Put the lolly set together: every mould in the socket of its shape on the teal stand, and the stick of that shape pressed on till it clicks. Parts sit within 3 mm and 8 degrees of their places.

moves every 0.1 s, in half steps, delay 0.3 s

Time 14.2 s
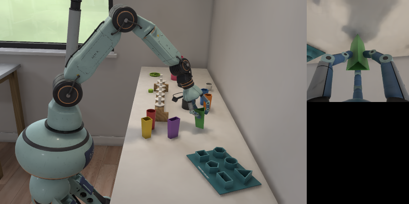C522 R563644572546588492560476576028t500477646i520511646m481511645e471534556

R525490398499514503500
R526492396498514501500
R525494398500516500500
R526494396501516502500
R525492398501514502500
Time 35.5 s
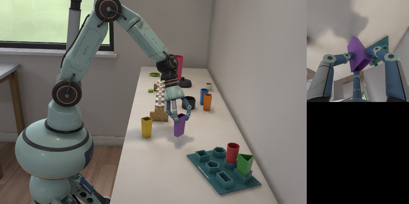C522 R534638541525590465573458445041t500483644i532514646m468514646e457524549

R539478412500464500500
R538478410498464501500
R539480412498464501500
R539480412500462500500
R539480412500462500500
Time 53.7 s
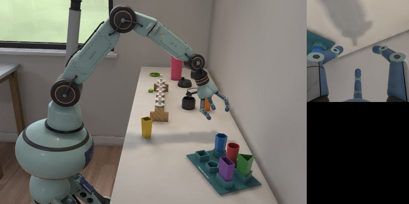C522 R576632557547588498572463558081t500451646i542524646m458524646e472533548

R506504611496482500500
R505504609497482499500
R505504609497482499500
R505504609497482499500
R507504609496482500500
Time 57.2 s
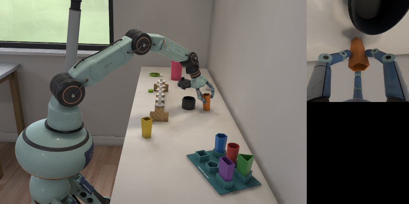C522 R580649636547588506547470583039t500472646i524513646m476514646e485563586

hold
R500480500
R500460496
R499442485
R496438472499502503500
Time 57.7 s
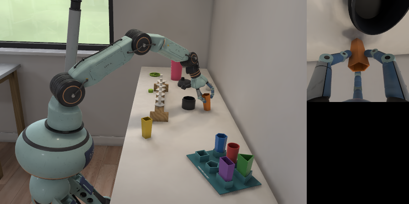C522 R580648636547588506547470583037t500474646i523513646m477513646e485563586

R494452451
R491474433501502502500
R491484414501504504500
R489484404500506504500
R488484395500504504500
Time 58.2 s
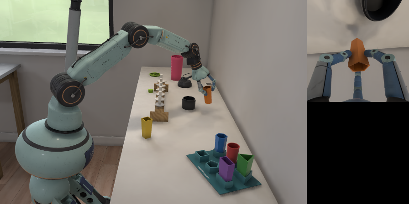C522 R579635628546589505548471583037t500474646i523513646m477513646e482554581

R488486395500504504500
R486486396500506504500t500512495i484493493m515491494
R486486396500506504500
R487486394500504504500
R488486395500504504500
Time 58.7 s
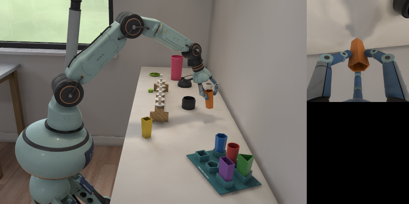C522 R576631601543590504552471581037t500474646i523513646m477513646e477541566

R488486395500504504500
R487486398500504504500
R485484394500506504500
R488484395498506505500
R488486395498504505500
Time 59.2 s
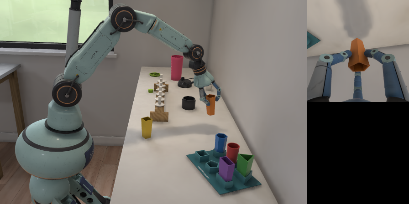C522 R572627572540591503556473578037t500474646i523513646m477513646e471533553

R489488397500504504500
R487486398500506504500
R486486396500506504500
R487486394500504504500
R488486395500504504500
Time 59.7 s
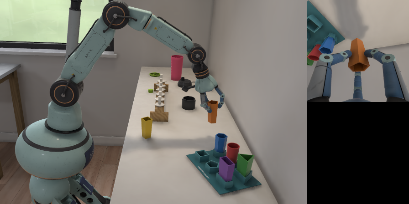C522 R568623543537593501560475576037t500474646i523513646m477513646e467529543

R488486395499506503500
R487486394497506503500
R486486396498504505500
R487486400499504503500
R489492410499506503500
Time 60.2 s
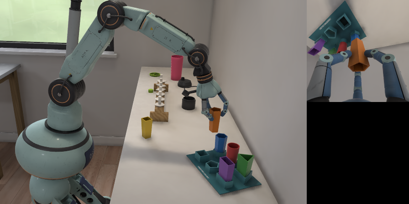C522 R565619514534594499565477573037t500474646i523513646m477513646e465529534

R490500423m516492494
R493514449499502503500
R497524475
R499520492
hold
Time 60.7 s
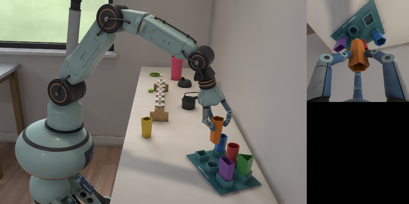C522 R561618489531595497568480570037t500474646i523513646m477513646e467531525

R500500500
hold
R500502500
R500518500
R501538502499502498500
R501560502
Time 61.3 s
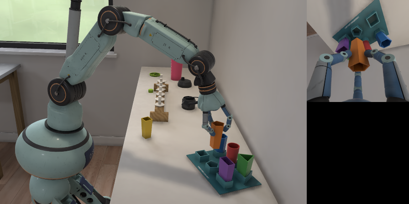C522 R561621487530595497568481570037t500474646i523513646m477514646e468533523

R499574503499500498500
R500568500
R500554500
R498542501i484494493m516492493
R498536501
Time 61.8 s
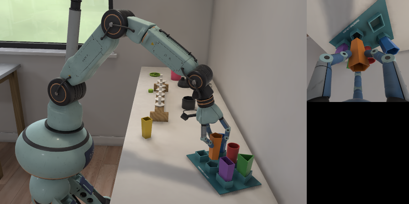C522 R561635487531595496568480570037t500474646i523513646m477514646e471535522

R500534500
R500530500
R500518500
R500506500
hold
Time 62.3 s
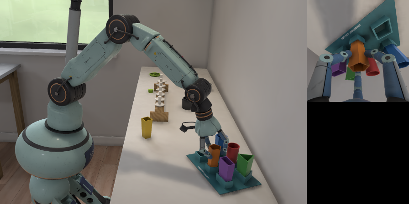C522 R561646487532595496568480570037t500474646i523514646m477514646e476539521

hold
Rt500506498i492496497m508496497
Rt500499500i500500501m501500500
Rt500498500i502501500m498501500
Rt500496500i503502500m497502500
Rt500489500i509505500m491505500
Rt500483500i515508500m486508500
Rt500487500i512506500m489506500
Ri507504500
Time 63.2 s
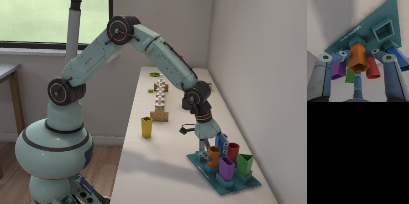C522 R561648487531595496568480570043t500471646i525515646m474515646e476540520

hold
Rt500500501
R500490500t500500501
R500472500
R497458503t500502500i497498500m503498500
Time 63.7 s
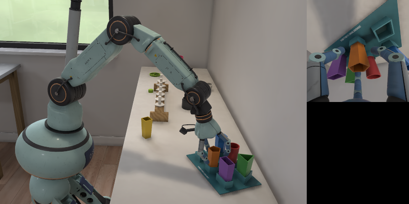C522 R561648487532595496568480570072t500456646i538522646m462522646e476540520

R494450507500502500500t500507499i492495499m508495499
R482452520499506498500t500503500i497498500m503498500
R464462540495514498500t500508499i491495499m509495499
R445474557493520498500t500498501i502501501m497502501
R435484570491522499500m497502501
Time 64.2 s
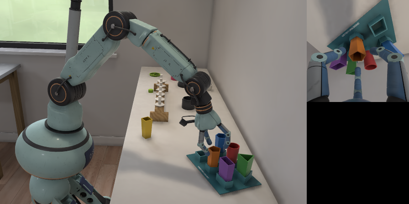C522 R560638489532595496569480569063t500460646i534520646m466519646e473537522

R432492573491524499500
R431496576493526498500t500499500
R429500578493526498500
R429502577492526501500
R431502576494526500500
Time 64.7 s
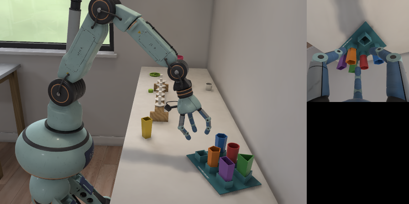C522 R544633505532593483581482556065t500459647i535520647m465520647e458524534

R431504576494526500500
R432504575494526500500
R431504576496526500500
R431504576496526501500
R429506577496526501500
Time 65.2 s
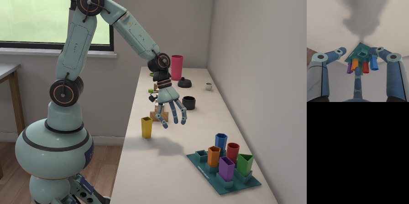C522 R524633526528591469592484536065t500459647i535520647m465520647e444518542

R432506573496524500500
R437504569496524500500
R447504559498520501500
R461504543501514502500
R478502526501510502500
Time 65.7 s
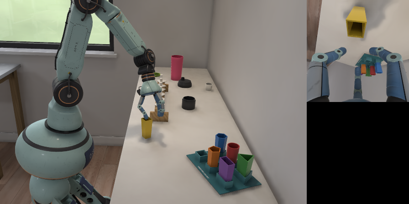C522 R505634546522588459597484516065t500459647i535520647m465520647e438516546

R489502511
hold
hold
hold
R500514500500498500500
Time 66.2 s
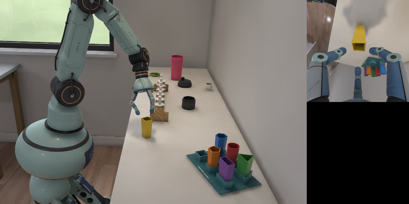C522 R497635554517588456598484506065t500459647i535520647m465520647e438516548

R500532500500494500500
R500548500
R499556498500498500500t500501500i499500500m501499500
R499550498t500505499i494497499m506497499
R500538500t500503500i497498500m503498500
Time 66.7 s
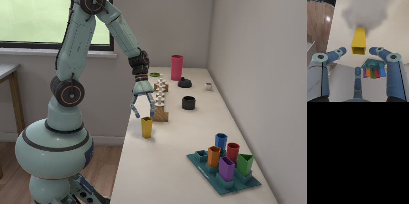C522 R497639554518588456598484508065t500459647i535520647m465520647e440517549

R500520500t500506499i493496499m506496499
Rt500501500i501500500m499500500
Rm499501500
Rt500505500i497498500m504498500
Rt500503500i499499500m502499500
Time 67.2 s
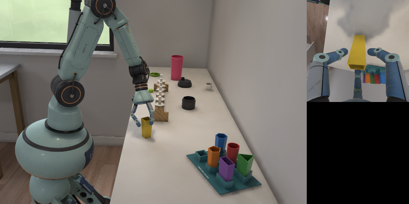C522 R497649554518588456598484509054t500464646i530517646m470517646e449520554

Rt500504499i494497499m506497499
Rt500504500i497498500m503498500
Ri497498500m503498500
Rt500503501i497498501m503498501
Rt500504501i497498501m503498501
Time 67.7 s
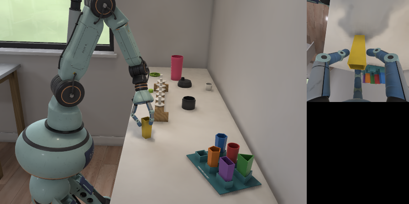C522 R497649554518588457598484509047t500468646i528516646m473516646e449520554

Ri496498500m504498500
Rt500503498i496497498m504498498
Rt500508496i490493495m509495495
Rt500511495i486491493m512493494
Rt500510496i488492494m510495496
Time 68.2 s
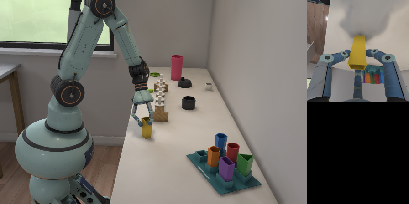C522 R497649554518588457598484509039t500473647i525515647m477514647e449520554

Rt500511496i486491494m510494496
Rt500512495i486490493m510494496
hold
R500498500500498500500
R506484493500494500500t500511496i486489493
R514468486501490502500
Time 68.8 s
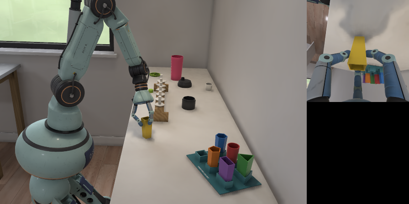C522 R497649554518588457598484509035t500474646i523514646m479512644e449520554

R529458474501480502500
R543458462501470502500
R552464457499466503500
R555468453499464503500
R555472453501462502500
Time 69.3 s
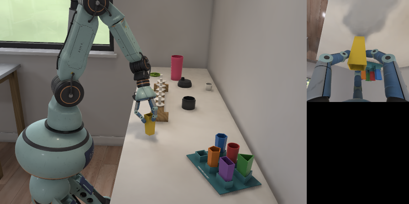C522 R502642550522589460597485521035t500474646i523514646m480512644e444518550

R553474454501464502500
R553476454501462502500
R553480454501462502500t500512496i487488493m510495497
R555480453498462501500
R553480454498462501500
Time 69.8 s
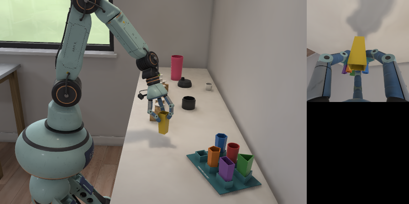C522 R517634537532590470584487552035t500474646i523514646m480512644e438516544

R553480454501462502500
R553480454501462502500t500508497i491491496m504498499
R553480454500462500500
R553480454502462499500
R553480454502462499500
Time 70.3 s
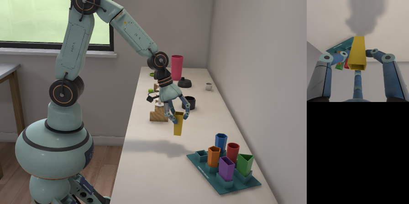C522 R532629525539591483561488578035t500474646i524513646m480512645e441517541

R554480456500460500500
R551482459501462502500
R547484461503466501500
R537488469502474499500
R526492479500482500500
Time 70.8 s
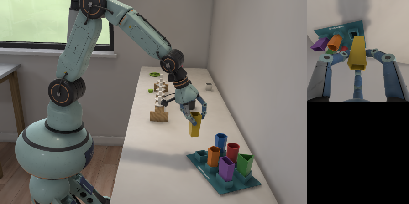C522 R547623513541591499530488595036t500473646i524513646m480512646e450520536

R513494489t500509497i490491495m503497499
hold
R500500500499500498500
hold
hold
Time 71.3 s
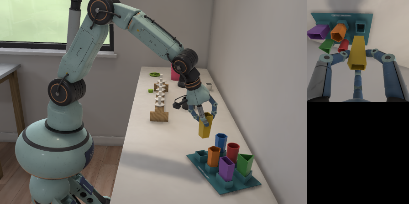C522 R555621507540591507513487598036t500473646i524513646m479512646e458525531

R498518501
R498540501501502497500
R500562500502504495500
R500576500
R500566500t501510496i489490494
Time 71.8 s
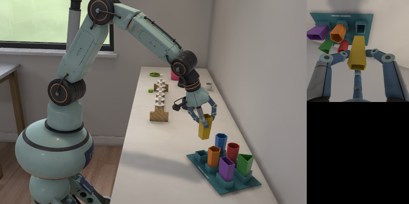C522 R555623507541591507513487598036t500473646i524513646m479512646e458525531

R500552500t501512496i488489494m506496498
R498544501t501512495i487489493m506496497
R500538500
R500534500
R500530500t501509496i490490495m502499499
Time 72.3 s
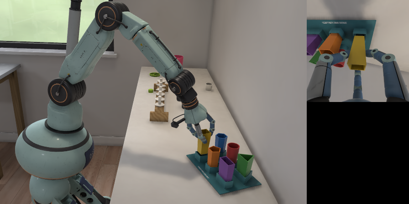C522 R555640507543590507514486598035t500473646i524513646m479512646e465529528

R500520500t501510496m503498499
R500506500t501511496i488488494m505497499
Rt501512495i487487493m507495497
Rt501513495i486486492m508495497
Rt500510497i489490495m506496498
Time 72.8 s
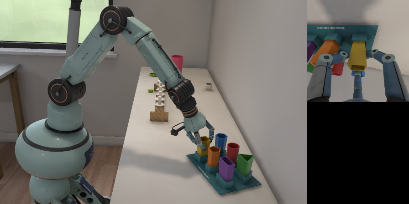C522 R555648507543590507514486598035t500474645i523514645m479512645e469532526

Rt500503499i496496499m502499500
Rt500499500i501501500m499501500
Rt500497500i503501500m497502500
Rt500495500i504502500m495503500
Rt500491500i508504500m491505500
Rt500493501i507503501
Ri504502501m494503501
R500496500
R500480500
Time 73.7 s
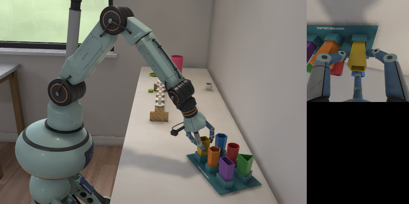C522 R555648507542590507514486598046t500468646i527516646m474515646e469533526

R499460503t500506500i495497500m505498500
R497448510t500510500i491495500
R495446521502496499500t500505500i496497500m505497500
R491454550502492499500t500505500i495497500m505497500
R486464580502488499500t500500499i501500500m504497500
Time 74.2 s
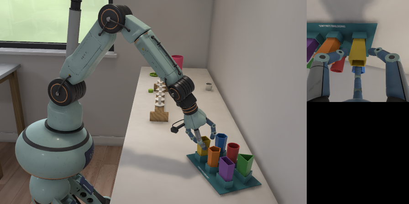C522 R555643507543590507514486598055t500465647i531518647m469518647e467531527

R484474598502484499500t500505498i495497498m504498498
R482482603503482501500t500501500i499500500m501500500
R481488608503482501500t500505499i493496498m506497498
R479492609503482501500t500508498i488493496m511493496
R479494607503482501500t500512496i484491493m516491493
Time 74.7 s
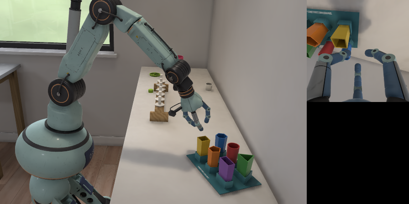C522 R552632523543590511506485599039t500472646i525514646m477513646e458524534

R479496609503482501500t500497502i504502502m496502502
R481496608503482501500t500493503
R481496608504482500500
R479496609504480500500
R481494606503482501500
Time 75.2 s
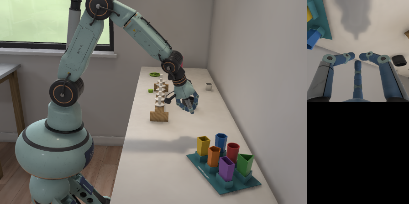C522 R546630554539590519490483598014t500482644i512507642m488507642e452521542

R481494608503482501500
R479496609503482501500
R481496608503482501500
R480496610503482501500
R481496608503482501500
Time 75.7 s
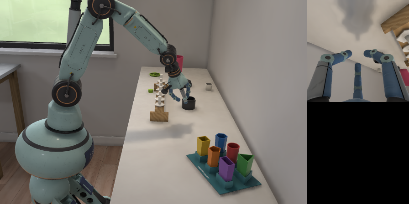C522 R540629584535590527473482595035t500474647i522513647m478513647e452521548

R481494606504482500500
R481496606504482499500
R479496609502482499500
R479496609503482501500
R479496609503482501500
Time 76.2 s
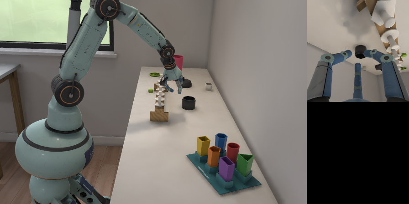C522 R534627613529589534458480588035t500474647i522513647m478513647e454523556

R482494610503482501500
R481494608503482501500
R481496606503484501500
R481496606503484501500
R481496608504482500500
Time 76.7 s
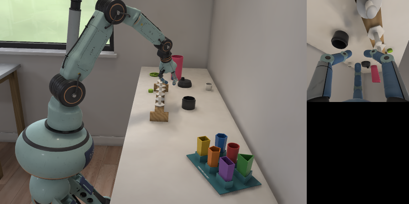C522 R529626644522589539443479580035t500474647i522513647m478513647e459528568

R481498606504482499500
R479498607502482499500
R479500609503482501500
R484506603503484501500
R483510594502486499500
